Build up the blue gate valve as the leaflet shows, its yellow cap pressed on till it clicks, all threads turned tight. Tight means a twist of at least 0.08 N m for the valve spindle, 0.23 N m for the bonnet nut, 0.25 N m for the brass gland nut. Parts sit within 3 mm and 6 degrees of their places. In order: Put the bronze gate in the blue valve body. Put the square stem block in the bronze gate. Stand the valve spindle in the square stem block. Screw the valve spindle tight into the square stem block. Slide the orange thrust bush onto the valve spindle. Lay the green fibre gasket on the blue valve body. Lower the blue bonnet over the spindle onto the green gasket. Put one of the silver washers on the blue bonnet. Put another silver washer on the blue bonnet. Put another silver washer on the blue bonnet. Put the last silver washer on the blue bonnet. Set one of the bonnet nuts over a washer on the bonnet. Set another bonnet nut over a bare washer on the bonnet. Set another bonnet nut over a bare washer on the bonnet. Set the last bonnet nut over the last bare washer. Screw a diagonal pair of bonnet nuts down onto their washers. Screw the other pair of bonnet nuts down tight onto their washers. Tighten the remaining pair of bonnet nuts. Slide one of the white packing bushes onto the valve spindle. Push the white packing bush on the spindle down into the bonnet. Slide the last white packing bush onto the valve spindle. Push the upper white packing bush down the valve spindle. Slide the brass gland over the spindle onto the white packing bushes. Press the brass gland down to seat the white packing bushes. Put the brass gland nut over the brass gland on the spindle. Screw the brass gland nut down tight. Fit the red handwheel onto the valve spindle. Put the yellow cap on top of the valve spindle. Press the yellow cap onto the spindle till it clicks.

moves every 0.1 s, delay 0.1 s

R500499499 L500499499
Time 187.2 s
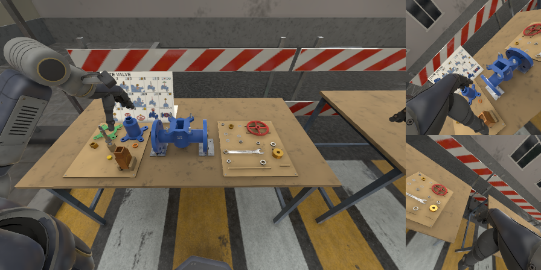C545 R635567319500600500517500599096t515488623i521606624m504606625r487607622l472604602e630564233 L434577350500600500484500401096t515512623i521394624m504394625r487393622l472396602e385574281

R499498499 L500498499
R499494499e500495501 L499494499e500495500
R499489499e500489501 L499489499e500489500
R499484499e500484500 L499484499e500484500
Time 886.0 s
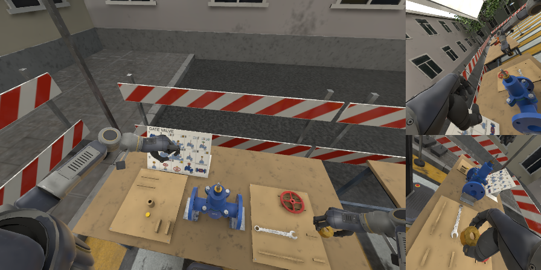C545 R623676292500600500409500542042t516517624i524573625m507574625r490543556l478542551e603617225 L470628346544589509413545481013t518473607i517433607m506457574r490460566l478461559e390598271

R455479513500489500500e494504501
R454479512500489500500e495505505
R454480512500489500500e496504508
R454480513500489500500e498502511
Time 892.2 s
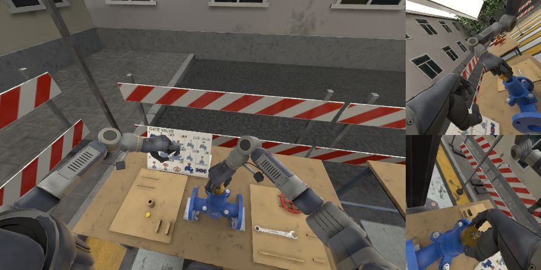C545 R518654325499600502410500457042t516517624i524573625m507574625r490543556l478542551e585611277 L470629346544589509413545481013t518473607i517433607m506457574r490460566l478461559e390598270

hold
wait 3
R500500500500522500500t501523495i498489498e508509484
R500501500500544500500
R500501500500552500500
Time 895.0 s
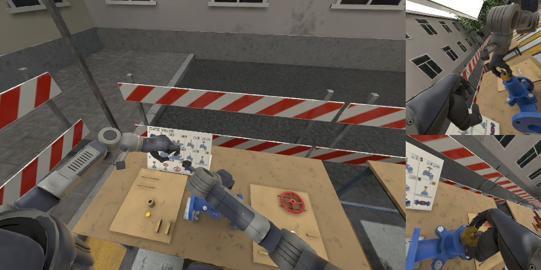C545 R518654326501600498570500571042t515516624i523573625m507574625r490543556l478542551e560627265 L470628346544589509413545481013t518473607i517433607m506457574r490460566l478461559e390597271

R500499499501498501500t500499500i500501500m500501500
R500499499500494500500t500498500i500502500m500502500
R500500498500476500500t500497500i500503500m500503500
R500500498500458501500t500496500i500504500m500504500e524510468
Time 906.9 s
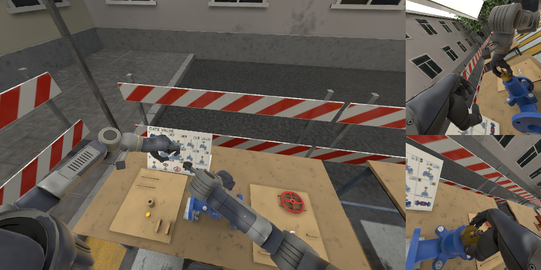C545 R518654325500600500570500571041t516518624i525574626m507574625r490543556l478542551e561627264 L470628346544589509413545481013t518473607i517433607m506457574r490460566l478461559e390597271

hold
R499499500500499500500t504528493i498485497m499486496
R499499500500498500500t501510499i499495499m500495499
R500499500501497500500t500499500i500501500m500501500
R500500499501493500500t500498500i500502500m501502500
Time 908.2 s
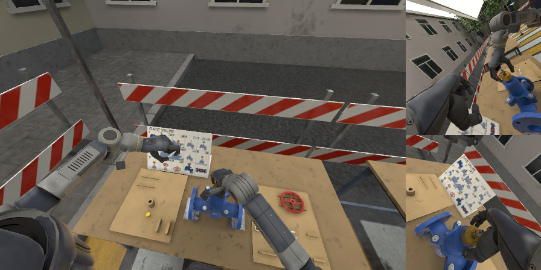C545 R517654325500600499463501593057t515510625i524583626m507583626r490541561l479540556e573632245 L470628346544589509413545481013t518473607i517433607m506457574r490460566l478461559e390598271

R502500499499448501500r500500502
R503499499500448501500r500500502
R502499498500448500500r500500502l500500501
R501499498499448500500r500500502
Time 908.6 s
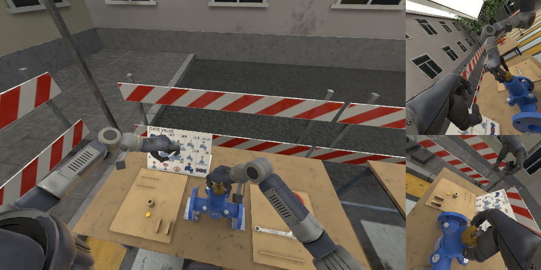C545 R518654325501600500408500538056t516511625i523582626m507583626r490541564l478540558e586623257 L470628346544589509413545481013t518473607i517433607m506457574r490460566l478461559e390597271

R501499499499447501500
R501498500500448501500l501500501
R500499500500448500500
R500499499500452500500l501499501e474470540
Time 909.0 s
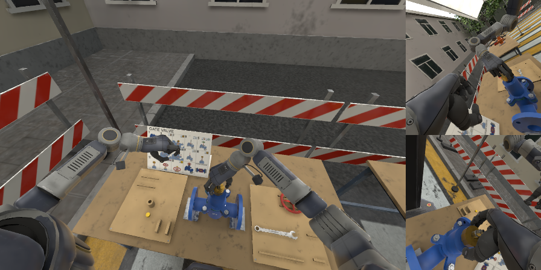C545 R518654324500600500408500460056t516511625i523582626m507583626r490541565l478540559e586610277 L470628346544589509413545481013t518473607i517433607m506457574r490460566l478461559e390597270

R501498499500470501500
hold
hold
hold
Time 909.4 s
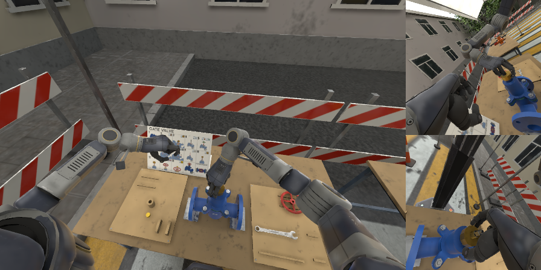C545 R518654325500600500436500423056t516511625i523582626m507583626r490541566l479539560e579602288 L470629346544589509413545481013t518473607i517433607m506457574r490460566l478461559e391597270

hold
R500500499
hold
hold
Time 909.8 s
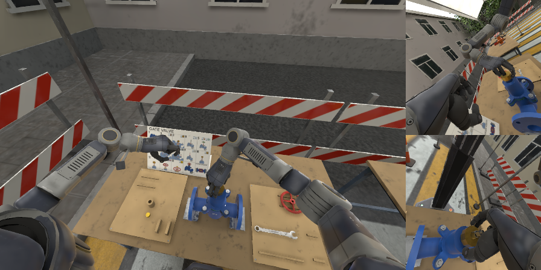C545 R518654325500600500436500423056t516511625i523582626m507583626r490541566l479539560e579602288 L470628346544589509413545481013t518473607i517433607m506457574r490460566l478461559e390598270

Rt499504500i500496500m499495500
Rm499494500
R501500498500501500500t500504500i500495500m500494500
Rt500504500i500495500m500494500
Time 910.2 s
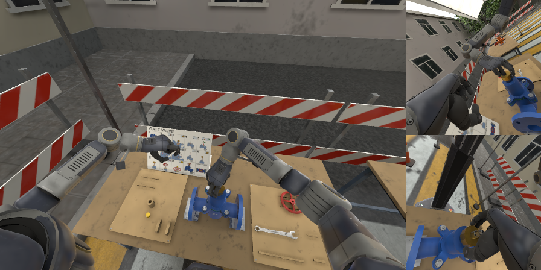C545 R518654325500600500436500423050t515514625i523579626m506579626r490541566l479539560e579602288 L470628346544589509413545481013t518473607i517433607m506457574r490460566l478461559e390598270

R501499499501502500500t500504500i500494500m500494500
R501499499501506500500t500499500i500494500m500499500
R501500499500524500500t500505499i500497499m500496498
R502500499500542500500t501514498i499495499m500493498r500500498l500500498
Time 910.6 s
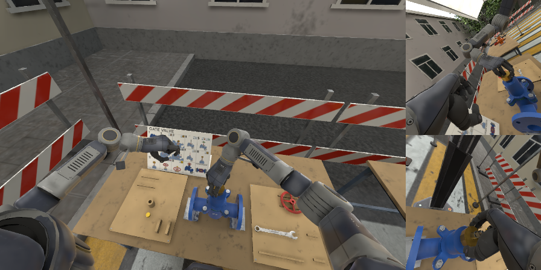C545 R518654325500600500432500427045t515515625i524575626m506576626r490541566l479539560e580603287 L470629346544589509413545481013t518473607i517433607m506457574r490460566l478461559e390598270

R502500499500550500500t502522496i499491498m500490497r500500497e524526460
R501499498500552500500t503522496i499490498m500489497l501500497
R500499498500552500500t503522495i499488497m500487496r500500497
R500500499500552500500t504522495r500500497l501501497
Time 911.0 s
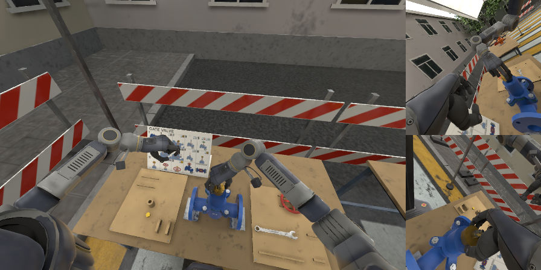C545 R518654325500600500401500489042t514518624i524575625m506576626r490541563l479539558e589614270 L470628346544589509413545481013t518473607i517433607m506457574r490460566l478461559e390597270

R500499499501552500500i498488498
R500499498501552500500r500500497l500500498
R500499499500552500500l500500498
R500499499500552500500r500501497l500500498
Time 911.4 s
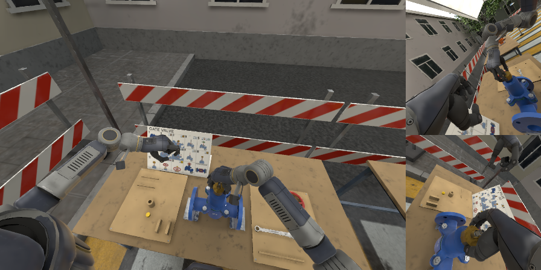C545 R518654325500600500423500564042t515518624i524574625m507575625r490541560l479540555e583627251 L470628346544589509413545481013t518473607i517433607m506457574r490460566l478461559e390597270

R500499499500552499500
R500499499500552499500l500501498e482502510
R500500499500551499500r499501498
R501500499500552499500
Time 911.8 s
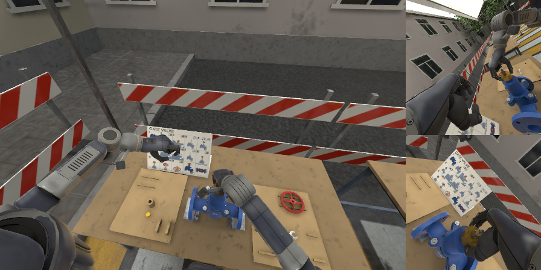C545 R518654325500600500492500600042t515517624i524574626m507575625r491541557l479540552e571632246 L470628346544589509413545481013t518473607i517433607m506457574r490460566l478461559e390597271

R501499499500552499500
R501499500500548500500r500501499l500501500
R500499499500530500500
R500498499500511500500
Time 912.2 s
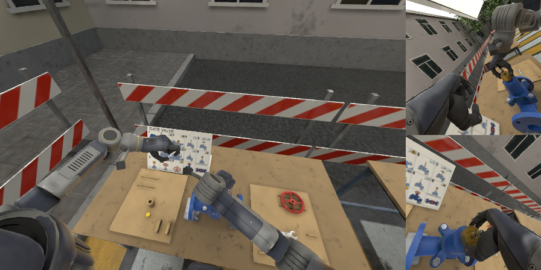C545 R518655325500600500563500577042t515517624i524574626m507574625r490542556l478541551e562628261 L470629346544589509413545481013t518473607i517433607m506457574r490460566l478461559e391598271

Re501497506
hold
hold
hold
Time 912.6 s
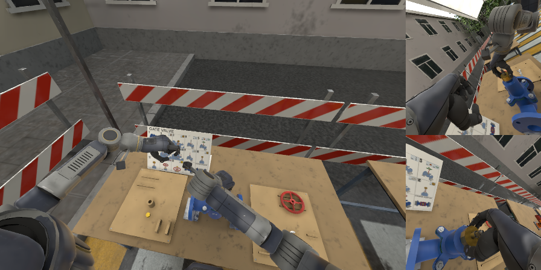C545 R518654325500600500571500571042t515517624i524574626m507575625r490543556l478542551e561627264 L470629346544589509413545481013t518473607i517433607m506457574r490460566l478461559e390598270

hold
R501499498500499500500t503517497i499491498m499491498
Rt501506499i500497499m500497499
R500499499500498500500t500499500i500501500m500501500
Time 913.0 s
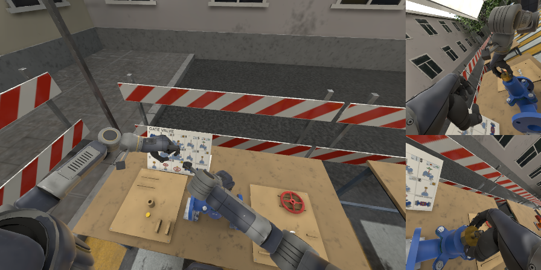C545 R518655325500600500570500571042t515517624i524574626m506575625r490543556l478542551e561627264 L470629346544589509413545481013t518473607i517433607m506457574r490460566l478461559e390598270

R500499499500493500500t500498500i500502500m500502500
R501499498500476500500t500497500i500503500m500503500
R501500498500458500500t500496500i500504500m500504500
R501500497500449500500t500495500i500506500m500506500r500500503l500499501e523510461
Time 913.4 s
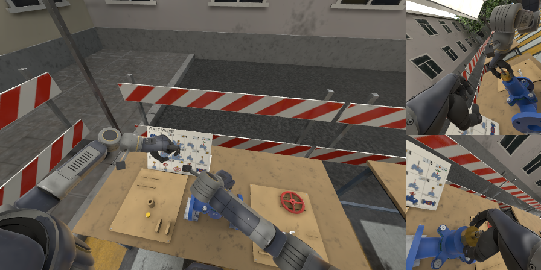C545 R518654325500600500556500583048t515514624i524577625m506578626r490543556l478542551e564629260 L470629346544589509413545481013t518473607i517433607m506457574r490460566l478461559e391598270

R501499497500448500500t500498500m500504500r500499503l501498505
R501499498500448501500r500498507l500499504
R500500499500448501500r500499503l500499503e519498490
R501500499501448500500r500500502l500500502
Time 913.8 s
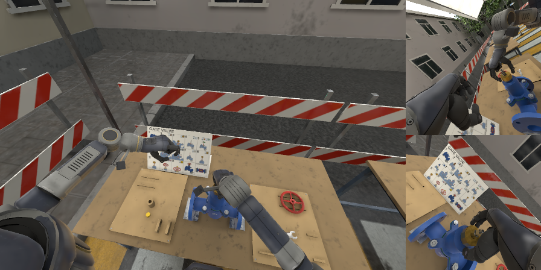C545 R517654325500600499481501598056t515511624i524582625m506583626r490541560l478540555e572632246 L470629346544589509413545481013t518473607i517433607m506457574r490460566l478461559e390598271

R502500499500448500500r500500502
R503500498500448500500l501500502
R503499499500448501500r500500502
R502499499499448501500r500500502l500500502
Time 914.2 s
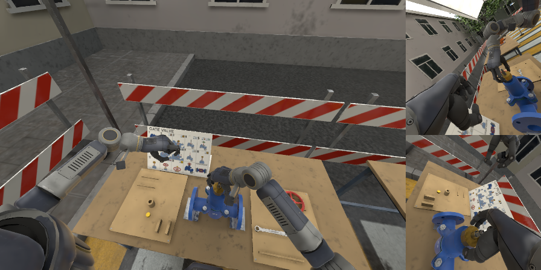C545 R518655325501600501417501555056t515511624i524582625m506583626r490541563l478540557e585625253 L470629346544589509413545481013t518473607i517433607m506457574r490460566l478461559e390598271

R501499499499448500500r500500502l500500502
R500499499500448500500
R500498499500448500500r500499501
R501498499500448500500e478468546
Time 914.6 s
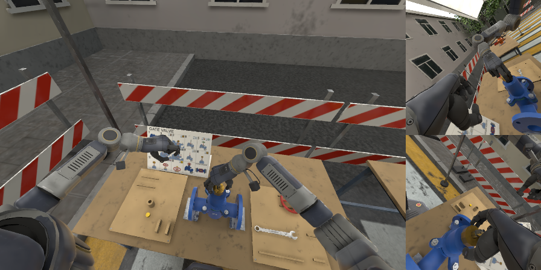C545 R518655325501600500402501479056t515511624i524582625m506583626r490541565l478539559e588613273 L470629346544589509413545481013t518473607i517433607m506457574r490460566l478461559e390598270

R501499499500452501500
R501499499500470501500
hold
hold
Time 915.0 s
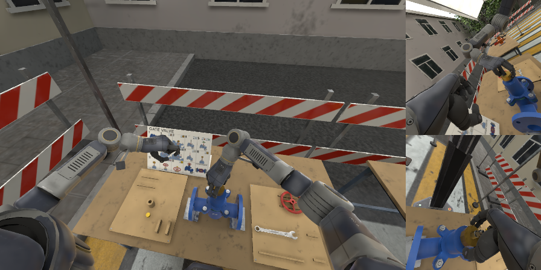C545 R518654325500600500435500424056t515511624i524582625m506583626r490540566l478539559e580602288 L470629346544589509413545481013t518473607i517433607m506457574r490460566l478461559e390598270

hold
hold
hold
hold
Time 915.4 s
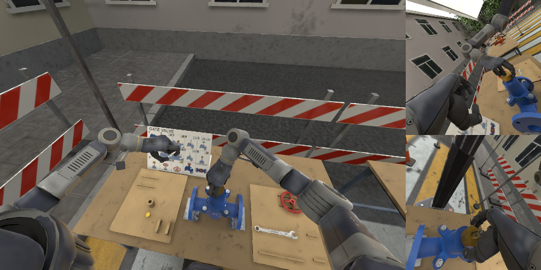C545 R518654325500600500436500423056t515511624i524582625m506583626r490540566l478539559e579602288 L470629346544589509413545481013t518473607i517433607m506457574r490460566l478461559e390598270

hold
Rt500504500i500496500m500495500
Rt500505500i500495500
R501499499500501500500t500505500i500495500m500494500
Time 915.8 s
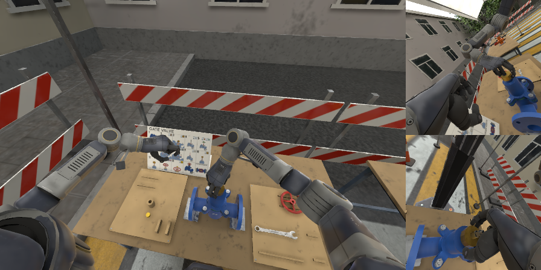C545 R518654325500600500436500423055t515512624i524582625m506582626r490540566l478539559e579602288 L470629346544589509413545481013t518473607i517433607m506457574r490460566l478461559e390598270

Rt500504500i500495500m500494500
R500500499500502500500t500504500i500495500m500494500
R501500499500506500500t500499500i500494500m500500499
R501500499500524500500t500507499i499497499m500496498
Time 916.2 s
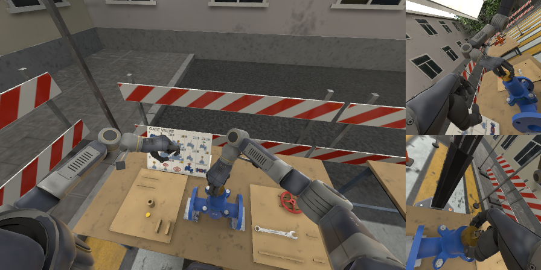C545 R518654325500600500434500424045t515516624i524576626m506576626r490540566l478539559e579602288 L470629346544589509413545481013t518473607i517433607m506457574r490460566l478461559e390598270

R501500499500542500500t501516497i499494498m500492497r500500497l501500498e525521469
R502499498501550500500t502523495i498491498m500489497
R501499498501552500500t502521496r500500497l501500497
R500499498500552500500t502521496i498489498m500487497r500500497
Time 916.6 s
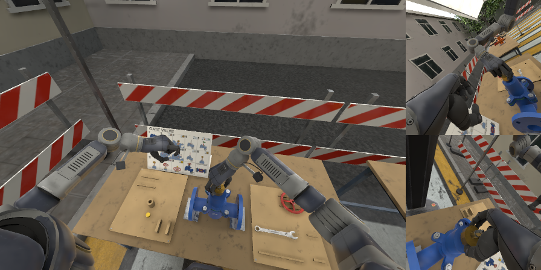C545 R518655325501600500405501469042t515518624i524575625m506576625r490540564l479540558e588610275 L470629346544589509413545481013t518473607i517433607m506457574r490460566l478461559e390598270

R500499498500552500500r500500497l500500498e501525458
R500499499500552500500i499489498r500500497l500500498
R500499499500552500500t503520496r500500497l500500498
R500499499500552500500
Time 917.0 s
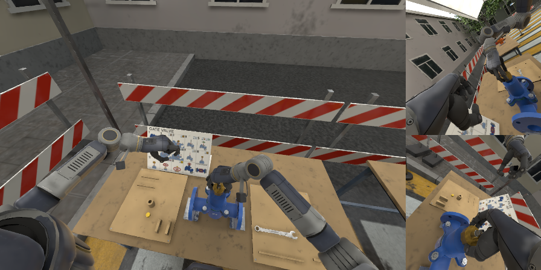C545 R518655325500600500412500547042t515518624i524574625m507575625r490540560l479540555e588623256 L470628346544589509413545481013t518473607i517433607m506457574r490460566l478461559e390598270

R500499499500552500500t503521496m499488497r500501498l500501498
R500499499500552499500
R500500499500552499500
R500500499500552499500r499501499l500501498
